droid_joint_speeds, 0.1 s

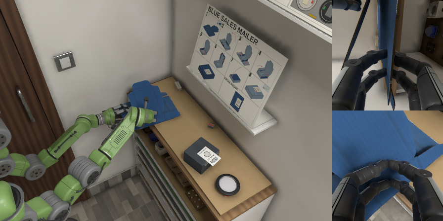R joints -23 41 49 15 38 -75 86, 743 153 920, 50 50 -70, 71 -70 1, 0, tips 19 -6 146, 18 7 146, -18 9 144, -18 -3 141. L joints 11 -13 36 90 29 -41 -7, 678 263 880, 98 0 -18, -18 1 -98, 0, tips 18 5 145, 18 -6 146, -18 -6 145, -18 5 145. Torso joints 555. Base. Camera 292 -789 2050, 35 59 -73, 86 -51 0

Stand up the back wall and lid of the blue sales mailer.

[-0.03, -0.21, 0.27, 0.06, -0.07, -0.08, 0.19, 1.00, 0.000, 0.000, 0.000, 0.000, 0.000, 0.000, 0.000, 0.000, 0.000, 0.000, 0.000, 0.000, 0.00, -0.01, 0.00, 0.01, -0.01, 0.00, 0.01, 1.00, 0.000, 0.000, 0.000, 0.000, 0.000, 0.000, 0.000, 0.000, 0.000, 0.000, 0.000, 0.000, 0.000, 0.000, 0.000, 0.00]
